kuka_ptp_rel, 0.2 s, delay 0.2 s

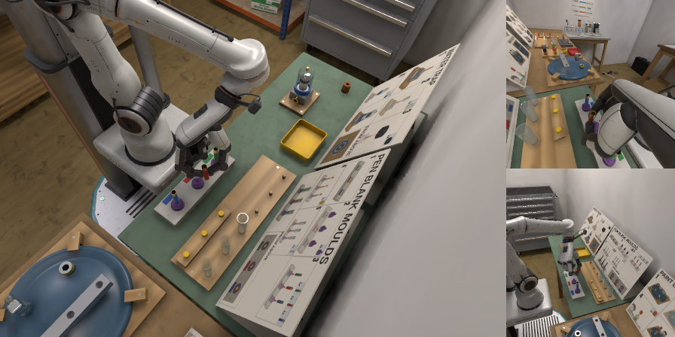R joints -22 -20 128 -76 119 126, 370 -64 90, 34 -28 -90, -65 -76 -2, 0, tips 25 51 154, 26 79 157, 9 64 89, -15 61 79, -31 59 72. Torso joints 297. Camera 673 -351 802, -27 45 -85, 81 58 6

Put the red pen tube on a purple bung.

PTP_REL {A1 -0.05, A2 -0.21, A3 1.05, A4 0.69, A5 -1.04, A6 1.11}
